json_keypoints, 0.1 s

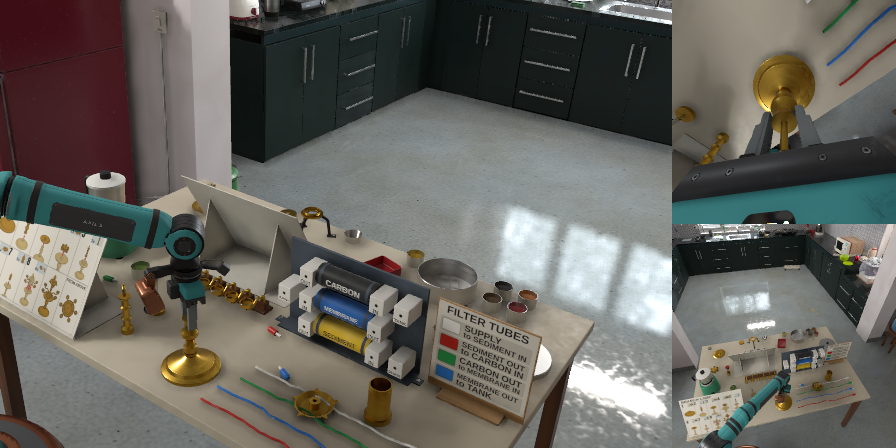R 556 -263 140, 0 0 -100, -14 -99 0, 31. Base. Camera -71 -1615 1173, 54 70 -46, 81 -59 5
{"arm": {"points": [555.9, -263.3, 259.6, 559.7, -238.1, 139.5, 552.7, -288.8, 139.6]}, "base": [0.0, 0.0, 0.000]}

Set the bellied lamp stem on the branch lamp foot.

{"arm": {"points": [556.0, -263.1, 259.3, 560.6, -230.3, 139.3, 551.6, -295.9, 139.3]}, "base": [0.0, 0.1, 0.000]}
